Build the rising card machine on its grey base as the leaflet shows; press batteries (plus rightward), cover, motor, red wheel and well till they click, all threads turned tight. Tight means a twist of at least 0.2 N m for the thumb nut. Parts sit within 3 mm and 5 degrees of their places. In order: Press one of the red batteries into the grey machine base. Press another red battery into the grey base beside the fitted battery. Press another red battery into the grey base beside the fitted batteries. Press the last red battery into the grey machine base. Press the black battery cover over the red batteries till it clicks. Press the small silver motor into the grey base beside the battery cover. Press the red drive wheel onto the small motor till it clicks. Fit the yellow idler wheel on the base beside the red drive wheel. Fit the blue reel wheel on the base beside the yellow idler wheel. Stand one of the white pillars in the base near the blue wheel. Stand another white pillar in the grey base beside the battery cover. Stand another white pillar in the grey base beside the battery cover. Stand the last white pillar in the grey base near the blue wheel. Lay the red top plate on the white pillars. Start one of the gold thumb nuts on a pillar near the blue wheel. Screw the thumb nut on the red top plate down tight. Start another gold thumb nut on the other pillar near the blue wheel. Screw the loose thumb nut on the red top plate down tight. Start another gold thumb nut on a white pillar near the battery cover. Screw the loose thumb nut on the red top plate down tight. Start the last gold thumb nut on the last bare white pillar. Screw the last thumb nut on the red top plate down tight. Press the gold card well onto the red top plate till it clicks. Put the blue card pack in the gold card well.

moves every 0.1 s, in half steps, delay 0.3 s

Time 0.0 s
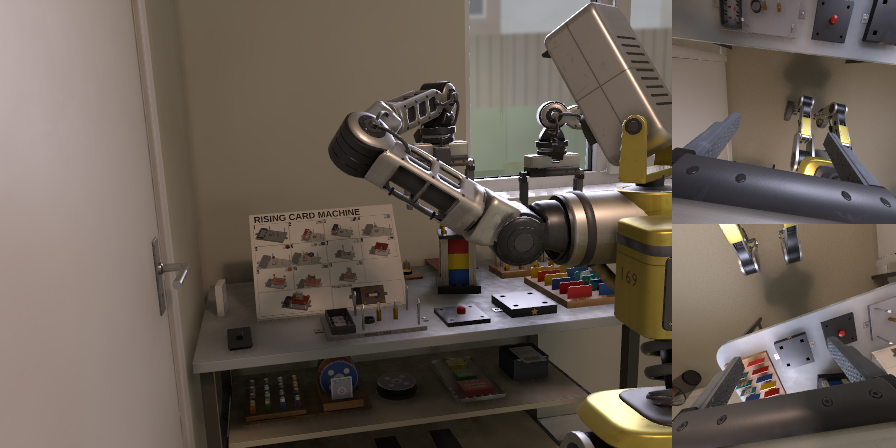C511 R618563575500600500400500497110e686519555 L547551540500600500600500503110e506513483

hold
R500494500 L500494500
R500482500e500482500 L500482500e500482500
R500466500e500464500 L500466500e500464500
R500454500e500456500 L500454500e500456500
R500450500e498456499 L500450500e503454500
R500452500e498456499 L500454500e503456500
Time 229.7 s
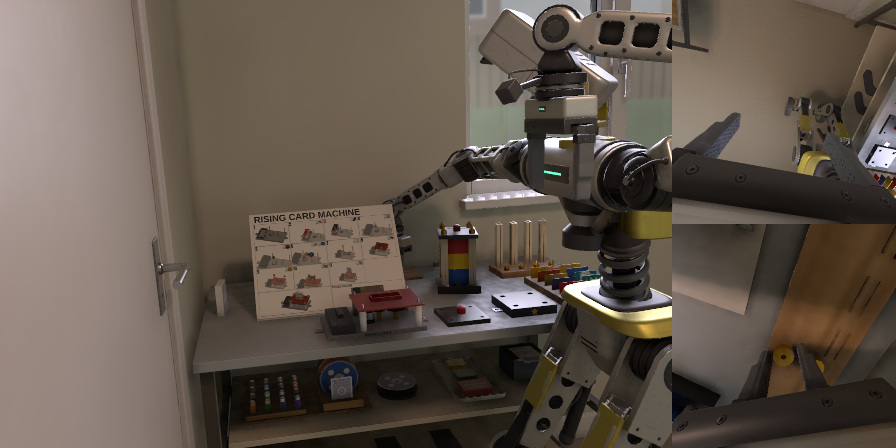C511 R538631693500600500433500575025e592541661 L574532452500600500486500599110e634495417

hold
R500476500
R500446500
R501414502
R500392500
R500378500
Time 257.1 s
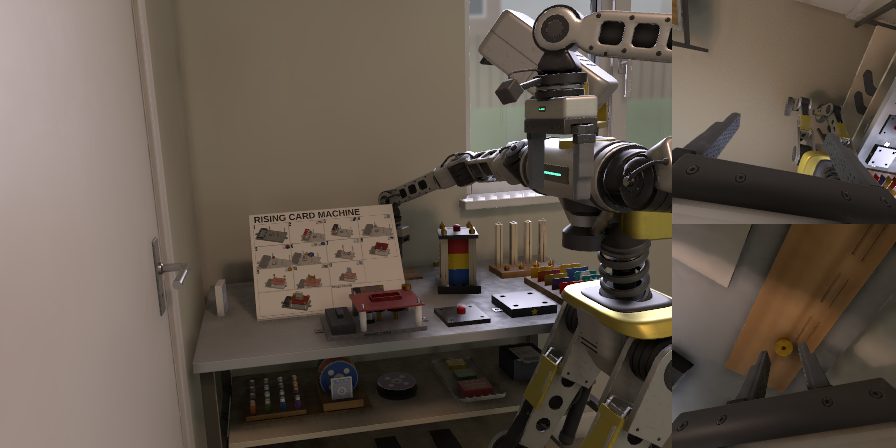C511 R537625704500600500421500562038e588544660 L574533452500600500486500599110e634495417

R500524500
R500512500
hold
hold
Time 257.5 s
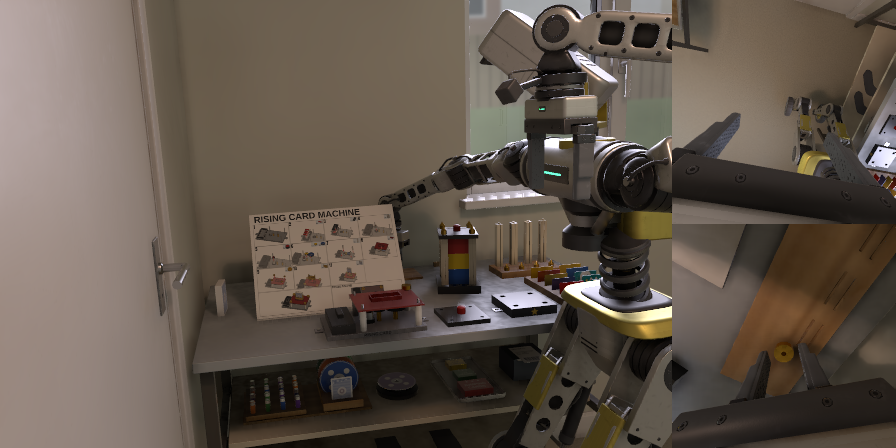C511 R537630703500600500421500562038e586547659 L574532452500600500486500599110e634495417

R500500500500500500462
hold
R500500500
hold
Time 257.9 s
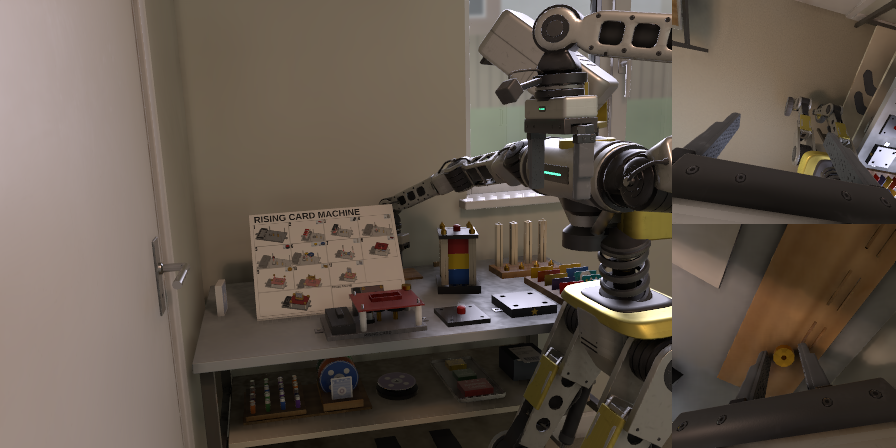C511 R537631703500600500421500562037e585548658 L574532452500600500486500599110e634495417

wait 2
R500474500
R500446500500496500500
R499414498500482500500
R499392496500464500500
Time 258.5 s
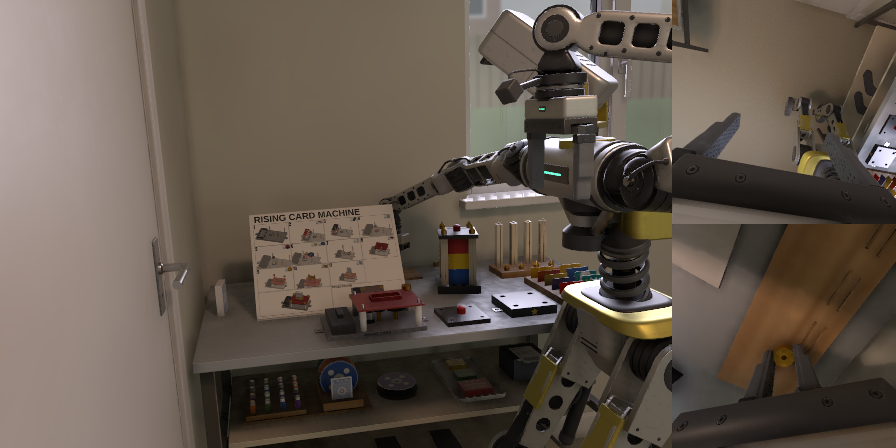C511 R537631703500600500421500562025e585548658 L574532452500600500486500599110e634495417

R498378494500454500500
R497376492500450500500
R495376486499448498500
R494376482499446498500
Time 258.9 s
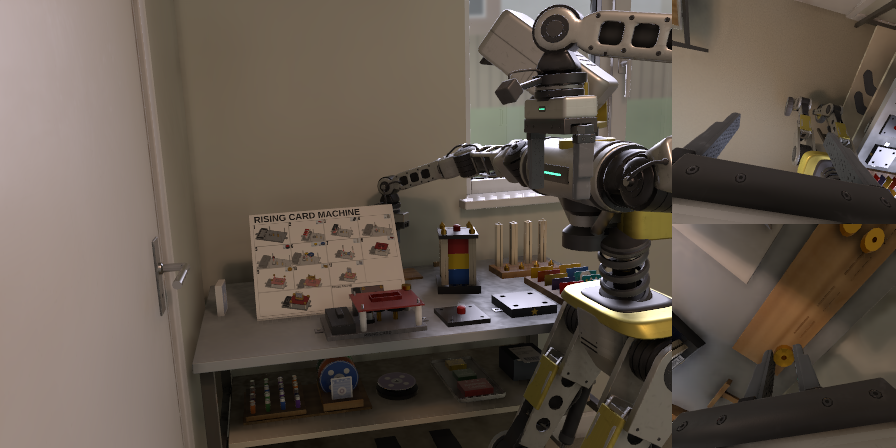C511 R536610703500600500411500546025e592539661 L574532452500600500486500599110e634495417

R489376473500446500500
R483382462500448500500
R475400441499450498500
R468422419499450498500
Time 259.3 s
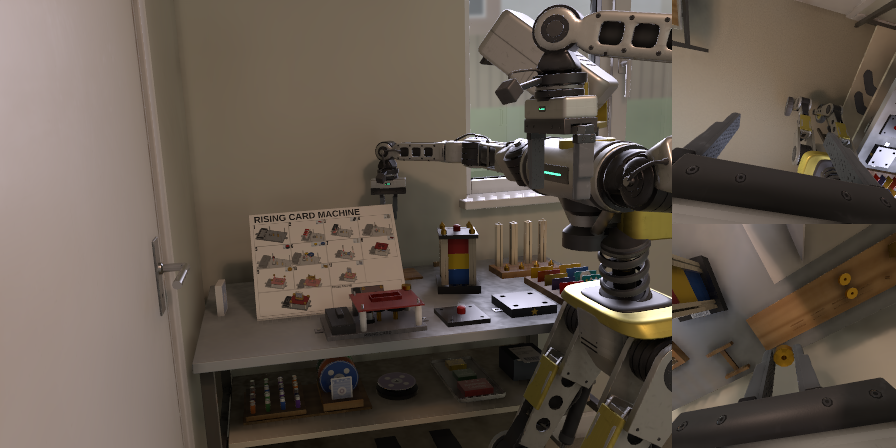C511 R535583700500600500400500507025e597533662 L574532452500600500486500599110e634495417

R462456398499450498500
R459486382499450498500
R463502374499450498500
R472504372497448500500e485504497
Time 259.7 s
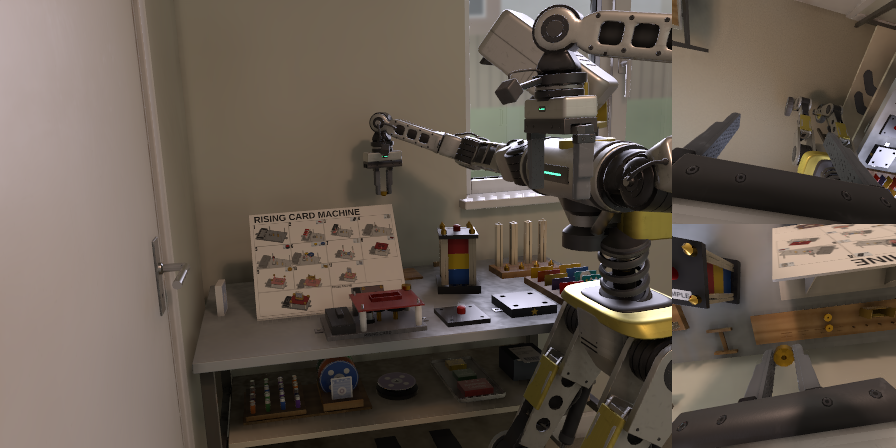C511 R529562685500600501405500469025e593534662 L574532452500600500486500599110e634495417

R481502371497448500500e479504496
R490502369497448500500e472506494
R500502369497448500500e471508492
R510502369497448500500e468508492
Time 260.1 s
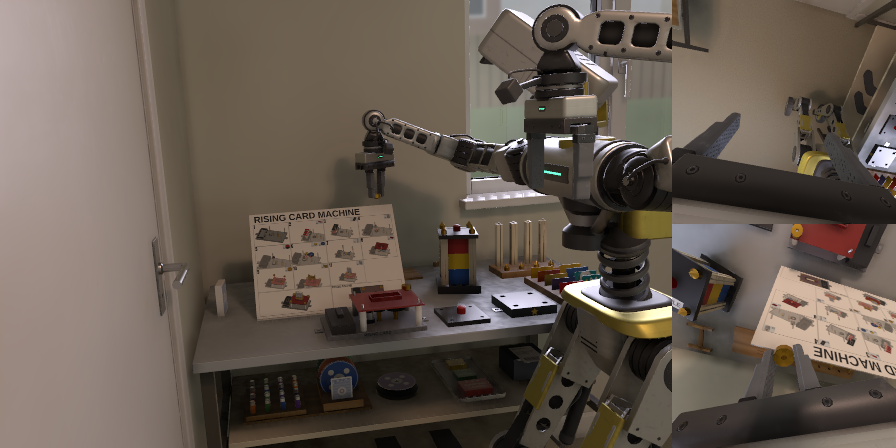C511 R523561658500600501424501436025e590535661 L574532452500600500486500599110e634495417

R521502370497448500500e467508487
R530502373499448498500e465508487
R538502377499448498500e457510480
R545504379497450500500e454508477
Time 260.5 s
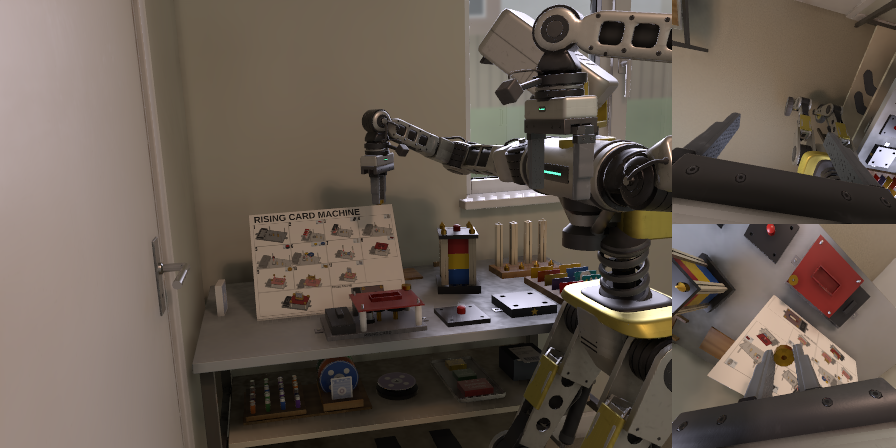C511 R524562630499600501454501411025e584536659 L574533452500600500486500599110e634495417

R547522385496452498500e457504477
R548544395498450497500e464496480
R539578417499448498500e479508489
R529606442499448498500e491524492
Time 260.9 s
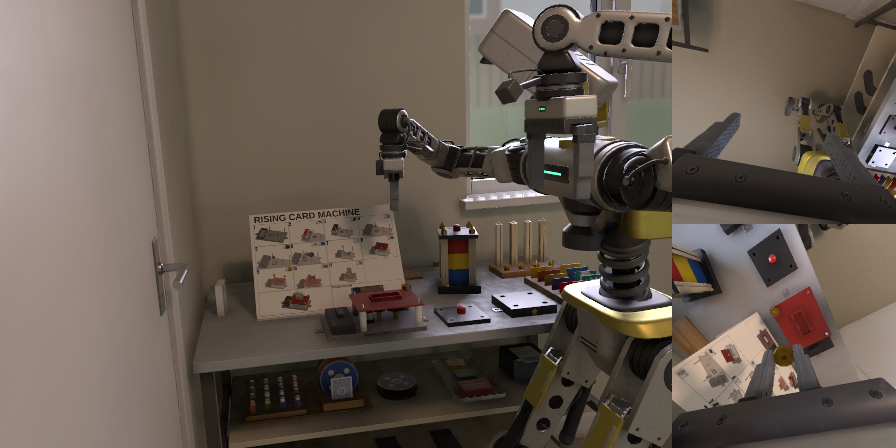C511 R532562604499600501491501400025e575538655 L574532452500600500486500599110e634495417

R519622463498448497500e500536497
R512624476497448500500
R508622484497450500500
R505612491499454498500
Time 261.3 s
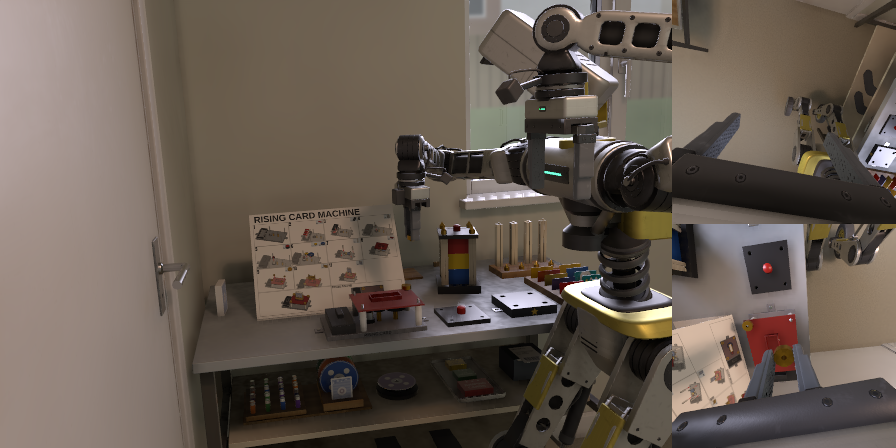C511 R540581588500600501530501405025e570540652 L574532452500600500486500599110e634495417

R502586496500466500500
R502556499500478500500
R500528500500488500500
hold
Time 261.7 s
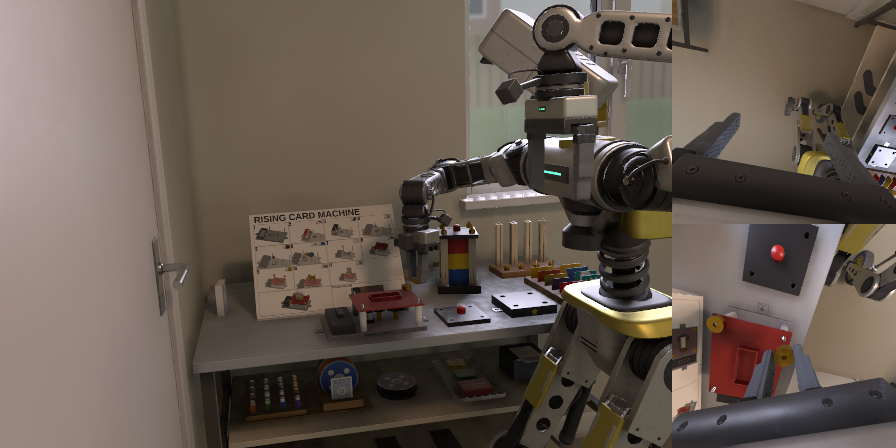C511 R542606585501600500562500422025e571548651 L574532452500600500486500599110e634495417

hold
hold
R500508500
R500516500
R500520500
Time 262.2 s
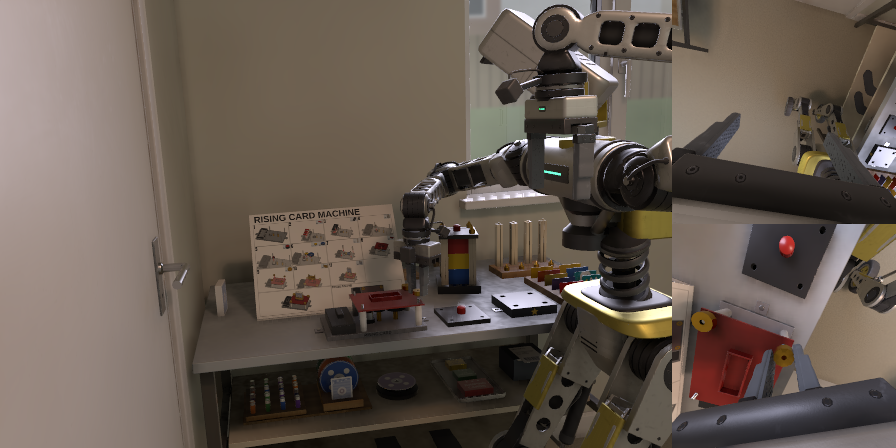C511 R541611585500600500568500427025e571551651 L574532452500600500486500599110e634495417

R500518500500508500500
R500512500498550501500
R500504500498594501500
R500502500500614500500
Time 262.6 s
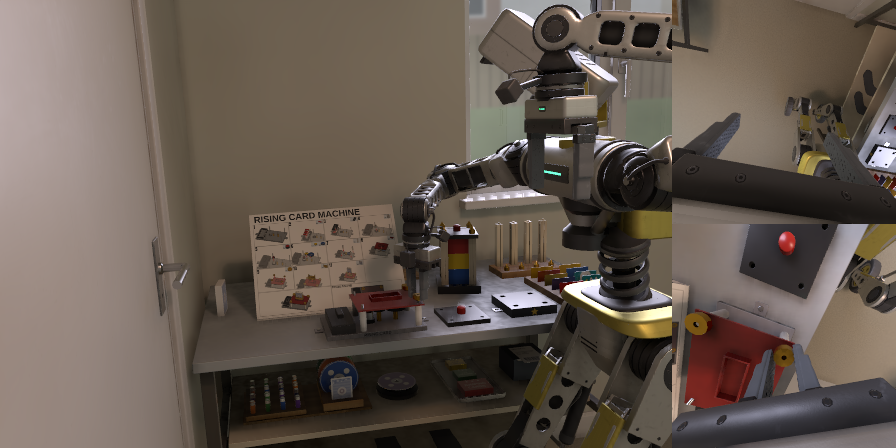C511 R541615585500600500567500426025e571552651 L574532452500600500486500599110e634495417

R500502500500618500500
R500502500500618500500
R500502500500618500500e500502500
R500502500500620500500
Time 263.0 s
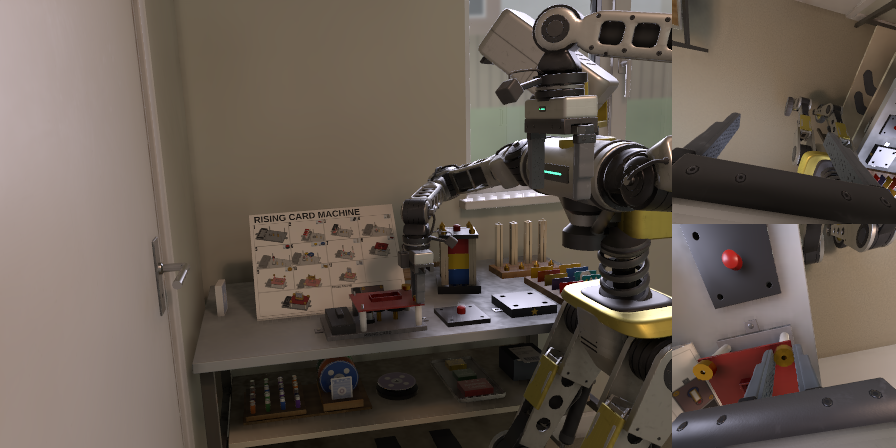C511 R541615586500600500505500400025e572553651 L574533452500600500486500599110e634495417

R500502500500620500500
R500502500500618500500
R500502500500618500500
R500502500500618500500
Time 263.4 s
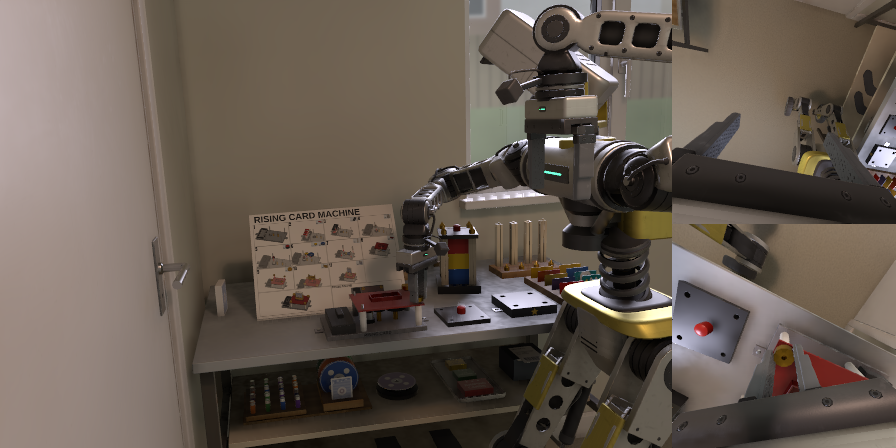C511 R541616585500600500425500434025e572554650 L574533452500600500486500599110e634495417

R500502500500618500500
R500502500498620501500
R500502500500620500500
R500502500500618500500
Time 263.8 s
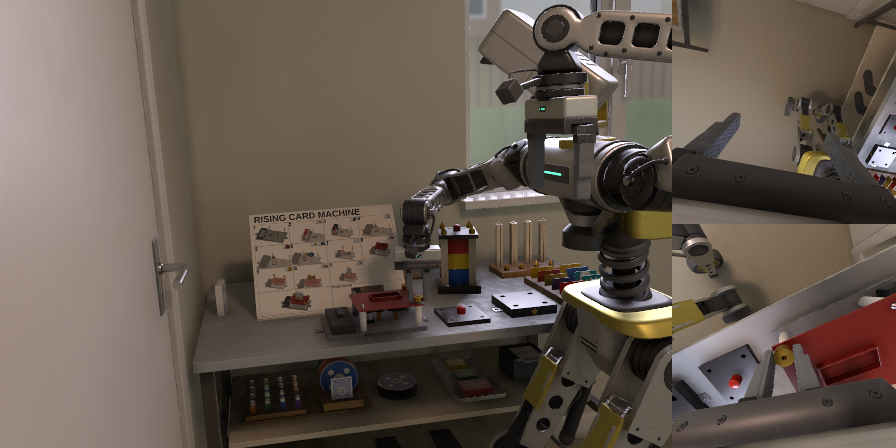C511 R541616585500600500401500517025e573556650 L574532452500600500486500599110e634495417

R500502500500618500500e502504499
R500502500500618500500
R500502500500618500500
R500502500500618500500
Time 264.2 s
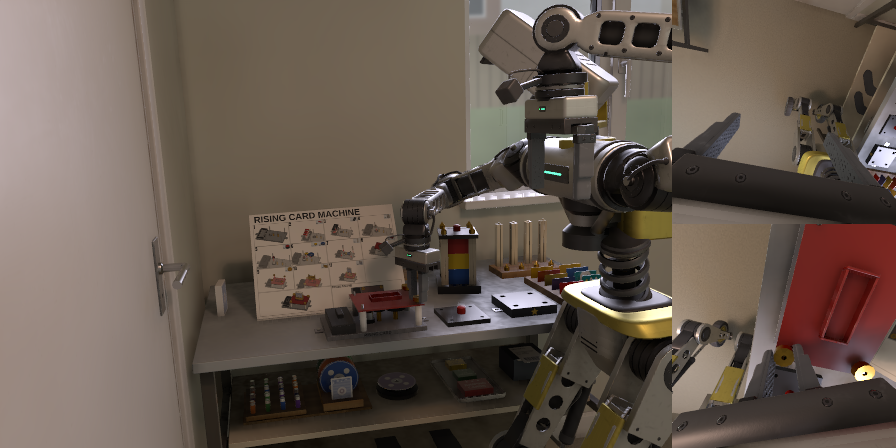C511 R541616585500600500451500587025e574559650 L574532452500600500486500599110e634495417

R500502500500620500500
R500502500500620500500
R500502500500618500500
R500502500500618500500
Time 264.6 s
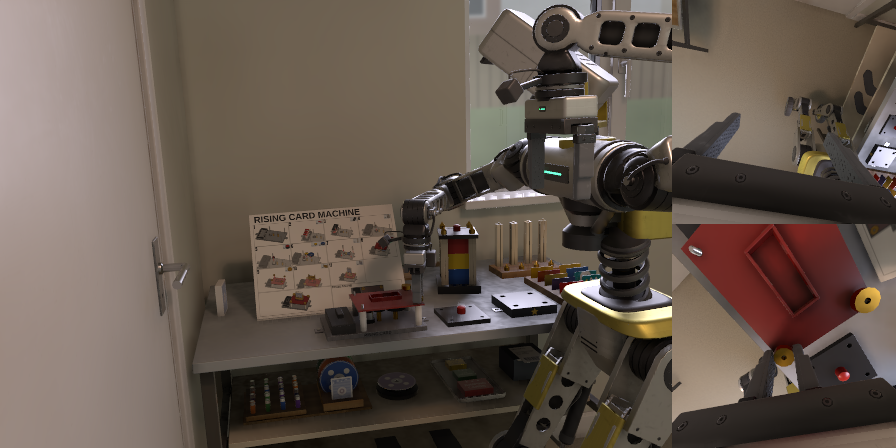C511 R541616586500600500538500593025e574560650 L574532452500600500486500599110e634495417

R500502500500610500500e502506499
R500502500500568500500
R500502500500524500500
hold
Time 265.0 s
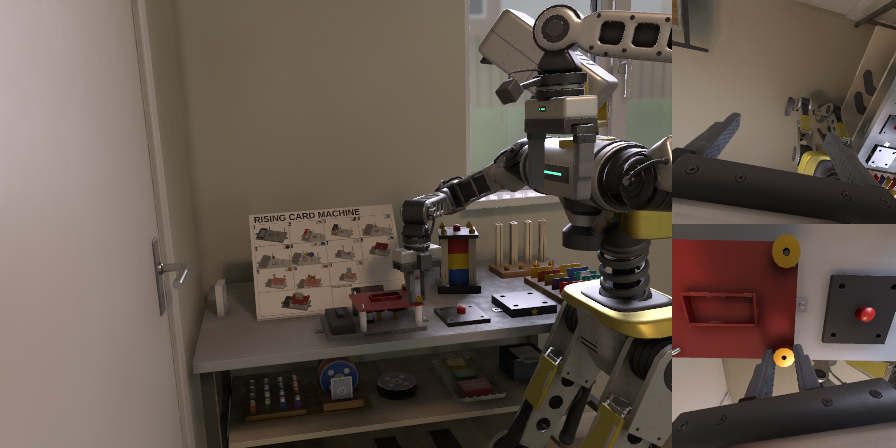C511 R541616586500600500596500529025e576563649 L574532452500600500486500599110e634495417

hold
R500502500500500500510
R500502500500500500507
hold
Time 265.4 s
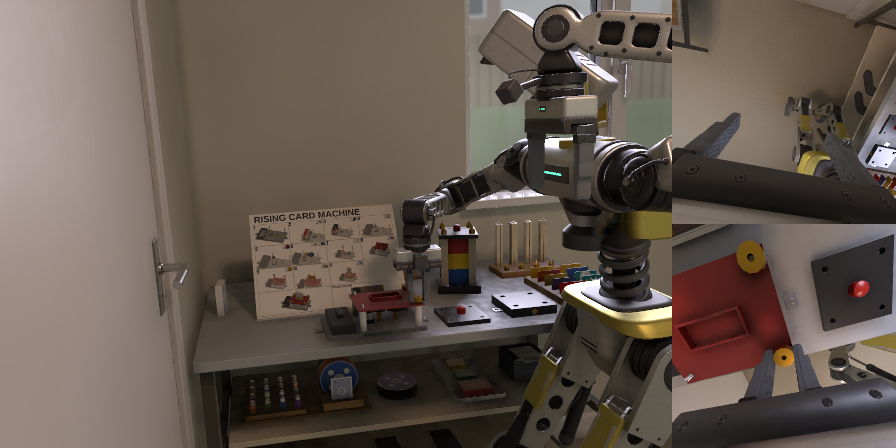C511 R541616586500600500600500509025e575563649 L574532452500600500486500599110e634495417

hold
R500500500500492500500
R500500500500452500500
R500500500500408500500
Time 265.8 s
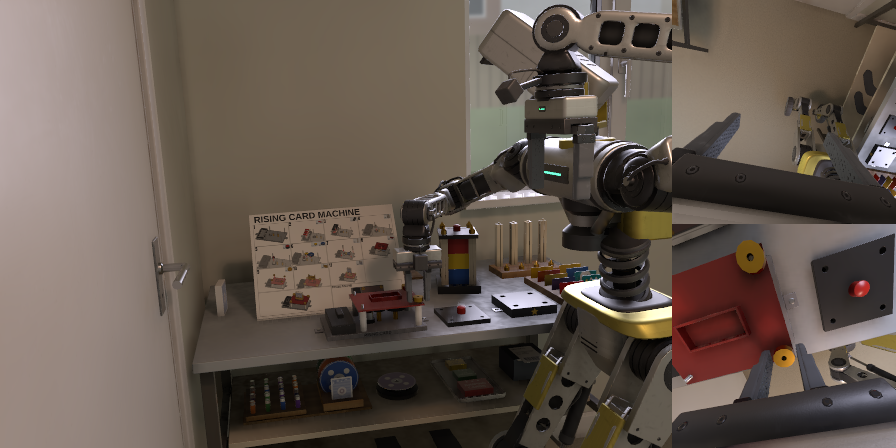C511 R541616586500600500600500509032e576563649 L574532452500600500486500599110e634495417

R500500500500386500500
R500500500500382500500
R500498500500382500500
R500500500500382500500
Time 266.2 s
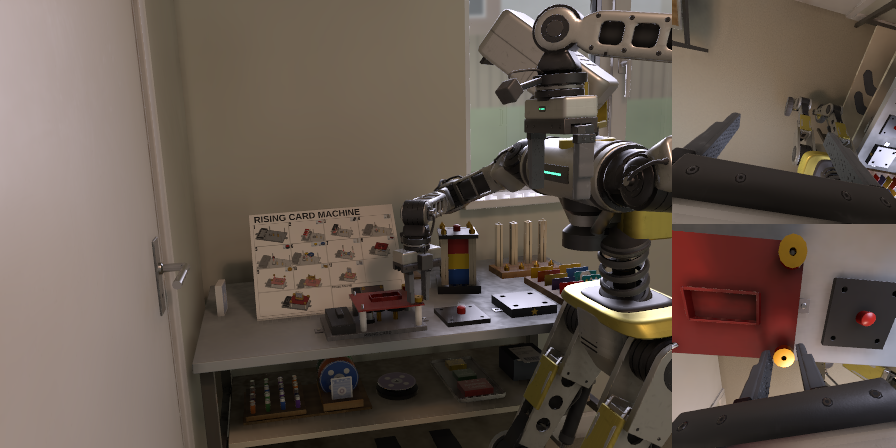C511 R541616586500600500584500554032e575562649 L574532452500600500486500599110e634495417

R500500500500384500500
R500500500500384500500
R500500500500382500500
R500500500500382500500
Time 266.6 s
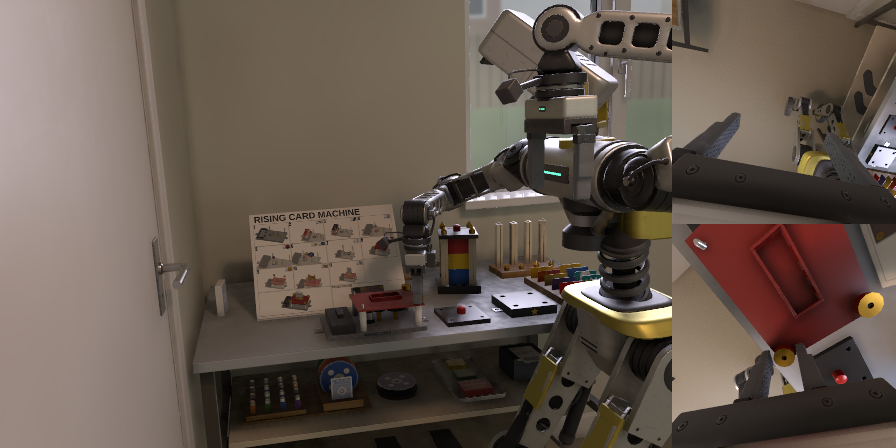C511 R541616585500600500511500599032e574560650 L574532452500600500486500599110e634495417

R500500500500384500500
R500500500500384500500
R500500500500382500500
R500500500500382500500e494484502
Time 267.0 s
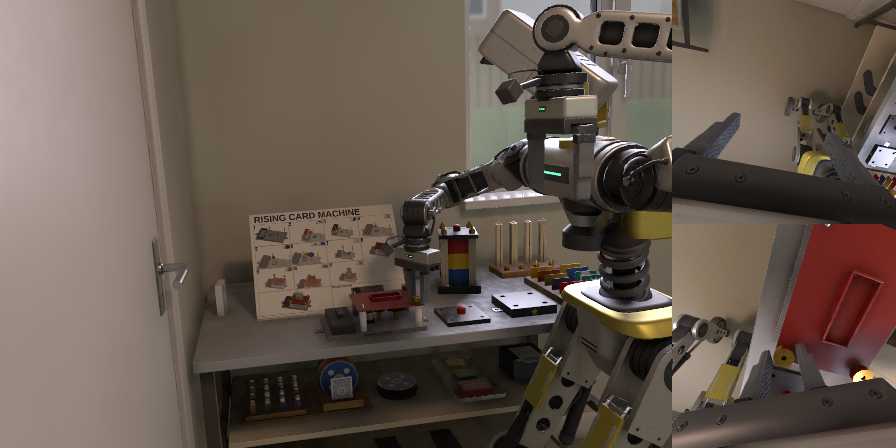C511 R541616585500600500429500571032e574558650 L574532452500600500486500599110e634495417

R500500500500382500500
R500500500500384500500
R500500500500384500500
R500500500500382500500
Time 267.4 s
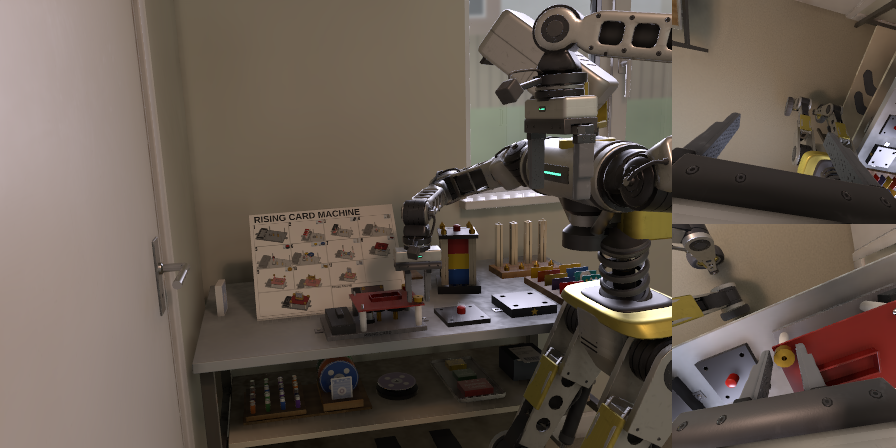C511 R541616586500600500401500489032e573556650 L574533452500600500486500599110e634495417

R500500500502382499500
R500500500502382499500
R500500500500382500500
R500500500500392500468
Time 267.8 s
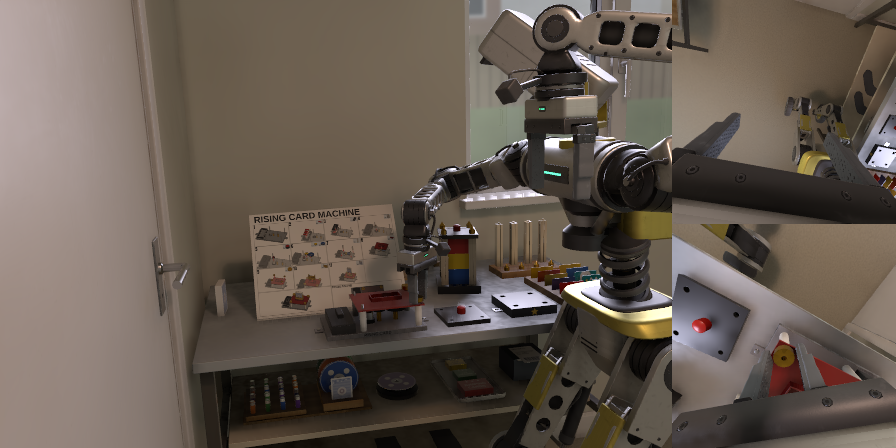C511 R541616585500600500446500416032e572554651 L574532452500600500486500599110e634495417

R500500500500434500500
R500500500500476500500
hold
R500500500500508500500
